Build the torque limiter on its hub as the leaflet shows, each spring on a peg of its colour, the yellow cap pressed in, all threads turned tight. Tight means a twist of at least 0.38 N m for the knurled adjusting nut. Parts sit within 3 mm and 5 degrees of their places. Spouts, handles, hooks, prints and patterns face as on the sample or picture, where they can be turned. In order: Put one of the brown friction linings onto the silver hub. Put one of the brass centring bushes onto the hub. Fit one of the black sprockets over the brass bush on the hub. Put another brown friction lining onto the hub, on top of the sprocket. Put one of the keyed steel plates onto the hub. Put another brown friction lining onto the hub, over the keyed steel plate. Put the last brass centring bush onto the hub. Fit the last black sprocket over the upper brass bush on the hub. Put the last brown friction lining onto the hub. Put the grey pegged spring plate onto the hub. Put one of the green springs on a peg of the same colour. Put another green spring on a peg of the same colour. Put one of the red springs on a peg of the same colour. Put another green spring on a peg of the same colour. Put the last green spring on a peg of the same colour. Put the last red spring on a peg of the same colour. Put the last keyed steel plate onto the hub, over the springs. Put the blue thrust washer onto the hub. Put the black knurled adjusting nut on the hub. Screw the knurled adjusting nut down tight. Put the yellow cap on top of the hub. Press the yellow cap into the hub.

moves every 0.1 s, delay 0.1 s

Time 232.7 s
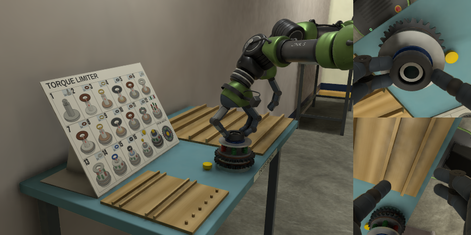C516 R567567512500600500600500493055t500464645i512536647m488536646e665505542 L540578466501600500405501468041t500529629i512471630m488471630e599504401

L502502500500559500500
L502502500500555501500
L502501500501548501500
L501501500501538501500
L501501500501523501500
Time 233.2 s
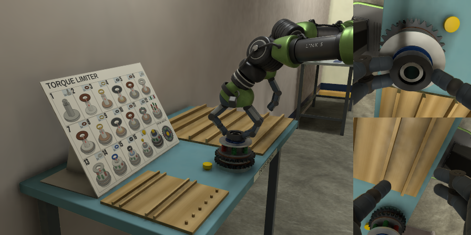C516 R567567512500600500600500493055t500464645i512536647m488536646e665505542 L541578466501600499410501544041t500530629i512471630m488471630e610499397

hold
hold
hold
L501501500500501500500
hold
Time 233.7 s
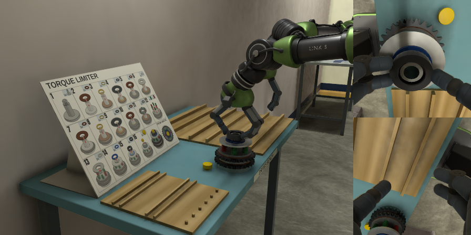C516 R567567512500600500600500493055t500464645i512536647m488536646e665505542 L540578466501600500417500556041t500530629i512471630m488471630e614498399

hold
L501502499t500493498i500507498m500506499
Lt500497499i500503499m500502499
L501503500t500501500i500499500m500499500
L501502500t500502500i500498500m500498500
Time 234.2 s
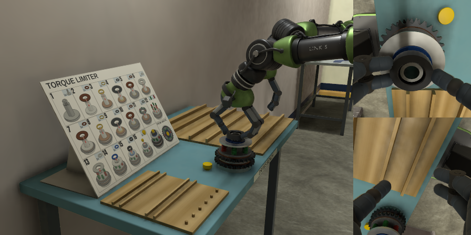C516 R567567512500600500600500493055t500464645i512536647m488536646e665505542 L540578466501600500418500557042t500530629i512471630m488471630e615498399

L501500500t500503501i500497501m500497501
L501496500t500504504i500496504m500496504
L502491500499501502500t500511514i500488514m500489513
L505487502497502504500t500514515i500484515m500484515
L510491504494505509500t500522512i500481511m500481511
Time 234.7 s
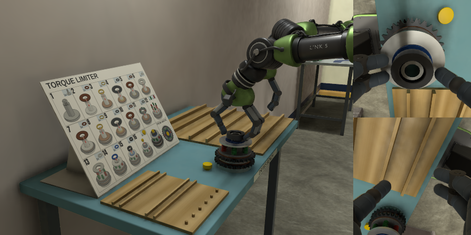C516 R567567512500600500600500493055t500464645i512536647m488536646e665505542 L541577466500600500418500557060t500539637i512461639m488462638e615498398

L515497507491507513500t500524505i500477504m500477505
L518502509489509517500t500525502i500477502m500477502
L518505510487509520500t500516501m500483501
L516506511487509521500t500511500i500488500m500488500
L516507512486509522500m500494500
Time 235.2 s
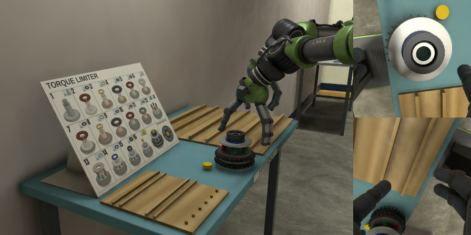C516 R567567511500600500600500493055t500464645i512536647m488536646e665505542 L547576468478597486425493566124t500571646i512430647m488431647e596497385

R500500501 L519508513483509524500
L522510514479510527500
R497500495500498500500 L525512515475510530500
R492500485500495500500 L527514515472510532500
R486500472500491500500 L529515515470509532500
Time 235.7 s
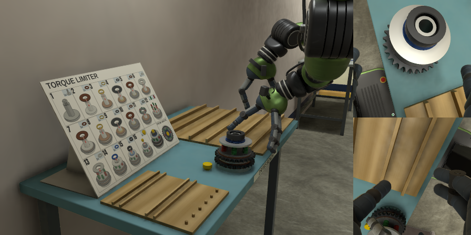C516 R566567510500600500600500495055t500464645i512536647m488536646e663505542 L555581474438571467442487580126t500575646i512426647m488426647e569507406

R480499461500487500500 L529515515469508530500
R473500449500483500500 L526514513472506525500
R467499439500480500500 L522512510476505520500
R464499433499479500500 L515508506483503513500
R464499431499478500500
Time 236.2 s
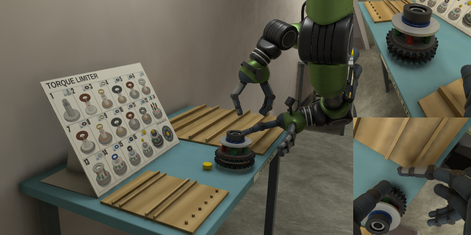C516 R556567493500600501599500516055t500464645i512536647m488536646e650509539 L564585478416531456452497588126t500575646i512426647m488426647e580511432

R467499436499480500500
R471499444500482500500
R476499455500486500500
R482499466499489500500
R489499479499493500500
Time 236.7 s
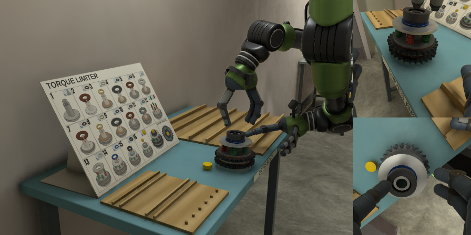C516 R542567470500600501591499541055t500464645i512536647m488536646e630511527 L565585479415526455453500588126t500575646i512426647m488426647e585511438

hold
hold
L501500500
L501500500
hold
hold
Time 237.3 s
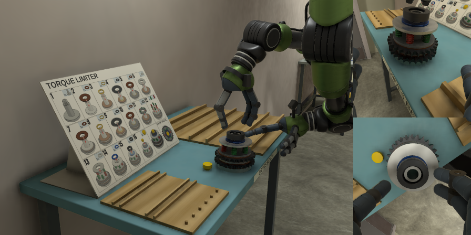C516 R540567466500600500589500545055t500464645i512536647m488536646e626511524 L565585479415526454453500588126t500575646i512426647m488426647e585511438

hold
R500500499
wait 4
R500500499 L500500499 B500499500
R498500498 L498500498 B499497500
R495500497 L495500496 B497495500
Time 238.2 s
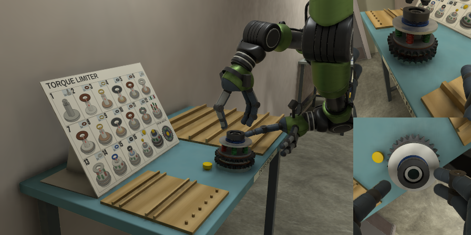C516 R540567466500600500589500545055t500464645i512536647m488536646e626511524 L565585479415526454453500588126t500575646i512426647m488426647e585511439

R493500495 L493499495 B496493500
R492499493 L491499493 B495490500
R490499491 L489499491 B494488500
R487499491 L488500490 B493487500
R486499490 L486500489 B493487500
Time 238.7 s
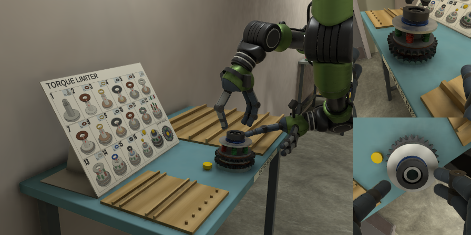C516 R541567466500600500589500545055t500464645i512536647m488536646e626510524 L565585479415526454453500588126t500575646i512426647m488426647e586511438

R485499489 L485500489 B493487500
R485500488 L485500489 B493487500
R485500489 L486499489 B493487500
R487500490 L487499490 B494488500
R489499491 L488499491 B495490500
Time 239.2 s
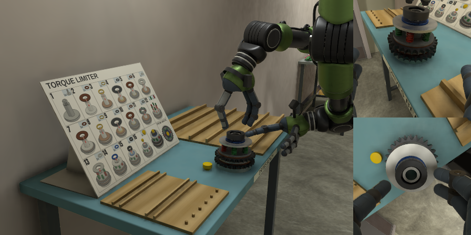C516 R541567466500600500589500545055t500464645i512536647m488536646e627509524 L566585479415526454453500588126t500575646i512426647m488426647e589511436

R491499493 L490500493 B496492500
R492499494 L492500494 B497494500
R495500496 L495500496
B499499500
hold
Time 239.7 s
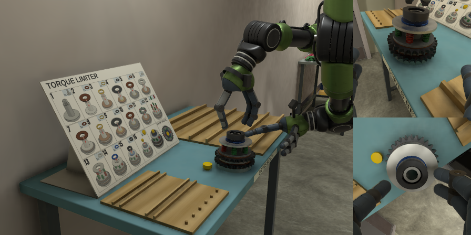C516 R540567466500600500589500545055t500464645i512536647m488536646e626508524 L565585479415526454453500588126t500575646i512426647m488426647e590511435

hold
hold
hold
R501504502 L494502497
R501508503500501501500 L486504492
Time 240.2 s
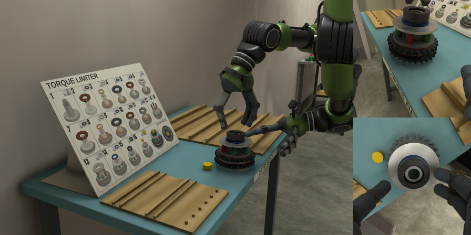C516 R540567466500600500589500545055t500464645i512536647m488536646e626508524 L565585479415526454453500588126t500575646i512426647m488426647e590511435

R501513503 L476507487
R501514501 L469508483
R501514500 L465510481
R501511500 L463511479
L466510480
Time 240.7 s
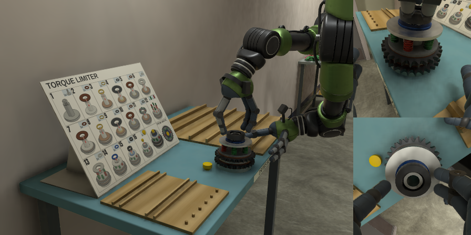C516 R540572466500600500590500544055t500464645i512536647m488536646e626508524 L555588474415526454453500588126t500575646i512426647m488426647e590510430

L471509482
L478507487
L484505491
L491503494
hold
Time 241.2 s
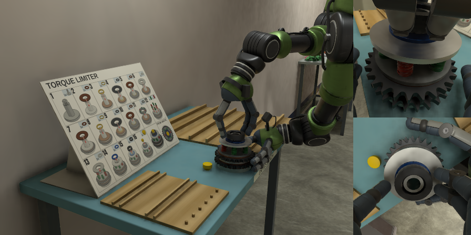C516 R540574466500600500590500544055t500464645i512536647m488536646e626508524 L542592467415526454453500588126t500575646i512426647m488426647e593510424

hold
R501500500 L501499500500500501500
hold
hold
hold
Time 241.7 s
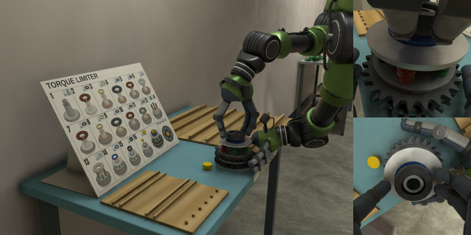C516 R540574466500600500590500544055t500464645i512536647m488536646e626508524 L542592466415526454453500588126t500575646i512426647m488426647e593510424

hold
L501499501
L501499502
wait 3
R501500500t500504500i500495500m500496500 Lt500496500i500504500m500504500
R501502500500502499500t500507500i500493500m500493500 Lt500488500i500512500m500512500
R501502500500511499500t500504500i500496500m500497500
